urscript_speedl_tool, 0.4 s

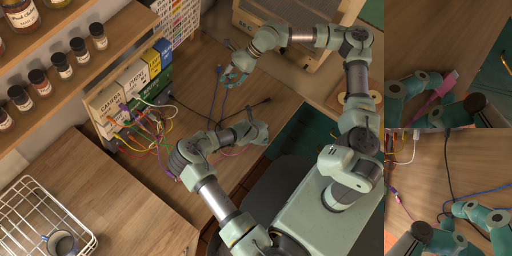R 145 1164 780, -58 77 -28, 69 64 33, 21, tips 0 28 100, 12 7 147, -12 6 147. L 316 1315 649, 50 77 40, 60 -64 48, 25, tips 0 -29 102, 14 -8 146, -14 -7 147. Base. Camera 1333, 2 89 45, 100 -2 0

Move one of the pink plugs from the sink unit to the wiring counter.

speedl(in_tool([0.000, 0.000, 0.000, 0.00, 0.00, 0.00]), a=5) # right
rq_move(218) # right
set_thumb([0.000, 0.001, 0.006]) # right
set_index([0.000, 0.000, 0.000]) # right
set_middle([0.000, 0.000, 0.000]) # right
speedl(in_tool([0.000, 0.000, 0.000, 0.00, 0.00, 0.00]), a=5) # left
rq_move(180) # left
set_thumb([0.000, 0.000, 0.000]) # left
set_index([0.033, -0.013, 0.001]) # left
set_middle([-0.034, -0.015, 0.002]) # left
set_base([0.000, 0.000, 0.000])
